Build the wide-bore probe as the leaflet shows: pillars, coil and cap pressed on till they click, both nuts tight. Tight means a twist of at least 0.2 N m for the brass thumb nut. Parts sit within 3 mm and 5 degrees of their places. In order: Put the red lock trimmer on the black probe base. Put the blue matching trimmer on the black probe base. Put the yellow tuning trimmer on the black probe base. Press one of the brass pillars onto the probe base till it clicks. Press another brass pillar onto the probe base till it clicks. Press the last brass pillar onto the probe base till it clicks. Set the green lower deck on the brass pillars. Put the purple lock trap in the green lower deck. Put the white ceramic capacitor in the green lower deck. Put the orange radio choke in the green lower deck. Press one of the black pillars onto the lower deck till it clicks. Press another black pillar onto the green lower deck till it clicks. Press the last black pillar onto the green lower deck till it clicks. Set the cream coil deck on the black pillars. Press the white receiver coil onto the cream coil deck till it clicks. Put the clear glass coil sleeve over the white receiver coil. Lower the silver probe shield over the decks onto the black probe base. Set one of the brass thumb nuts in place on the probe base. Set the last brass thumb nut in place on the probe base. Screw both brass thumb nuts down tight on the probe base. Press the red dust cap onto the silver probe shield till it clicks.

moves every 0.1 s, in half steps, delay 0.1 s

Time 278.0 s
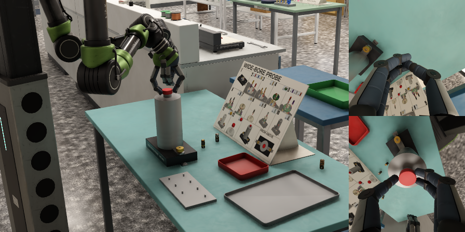C520 R486625659500600502400500499034t500473644i512525646m488525646e441589579 L487637724500600500541500591000t500498641i512500644m488502644e397587683

R500468500t500494501i500507501
R509460508t500494501i500507501
R522462516
R542470533t500498500
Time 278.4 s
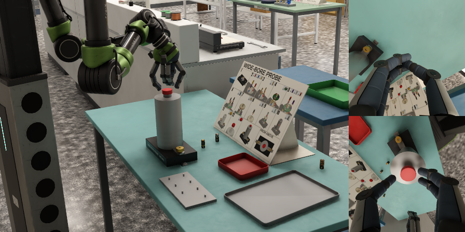C520 R487620660500600502400500499047t500468645i512532647m488532646e441589580 L486637724500600500541500591000t500498641i512500644m488502644e397587683

R561482549
R583492565t500499500
R595498574
R599498576
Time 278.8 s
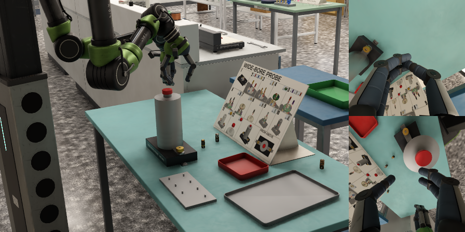C520 R498617669500600502400500499049t500466645i512533647m488533646e445589591 L486637724500600500541500591000t500498641i512500644m488502644e397587683

R592498571
R574500557
R553500541
R528498521
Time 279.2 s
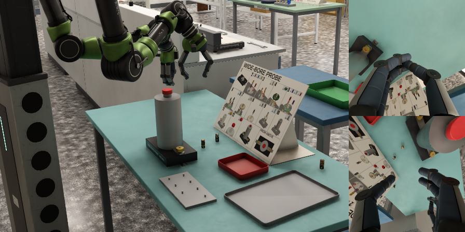C520 R513618681499600502400499499049t500466645i512533647m488533646e454587606 L487637724500600500541500591000t500498641i512500644m488502644e396587683

hold
hold
hold
hold
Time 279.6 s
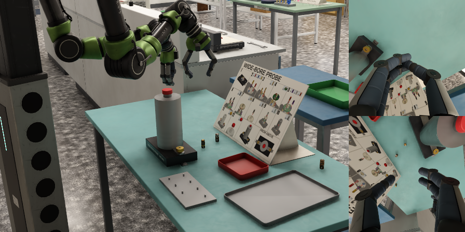C520 R516617683500600502400500499049t500466645i512533647m488533646e456586610 L486637724500600500541500591000t500498641i512500644m488502644e396587682

R497500500 Lt500480486i500517490m500517489
Lt500492493i500506495m500506495
Lt500516503i500484502m500483502
Lt500528505i500469503m500473503
Lt500533505m500468503
Lt500527504i500478502
